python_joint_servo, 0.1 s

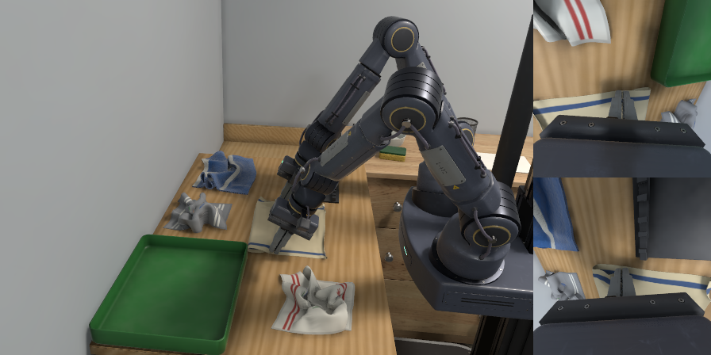R joints -35 42 -24 112 -46 14 -32, 508 -105 17, 42 -1 -91, -91 1 -42, 2. L joints -3 37 11 114 -80 29 -13, 503 134 17, 42 -1 -91, 91 -1 42, 2. Torso joints 486. Base. Camera 418 1105 706, 10 -88 -46, -99 -13 2
right.servo_j([-0.610, 0.733, -0.424, 1.950, -0.797, 0.248, -0.553])
right.gripper.move(0.002)
left.servo_j([-0.047, 0.648, 0.192, 1.989, -1.389, 0.510, -0.225])
left.gripper.move(0.002)
torso.move(0.486)
base.move(0.000, 0.000, 0.000)

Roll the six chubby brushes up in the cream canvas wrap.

right.servo_j([-0.607, 0.730, -0.422, 1.950, -0.797, 0.250, -0.556])
right.gripper.move(0.026)
left.servo_j([-0.045, 0.647, 0.194, 1.989, -1.385, 0.510, -0.230])
left.gripper.move(0.026)
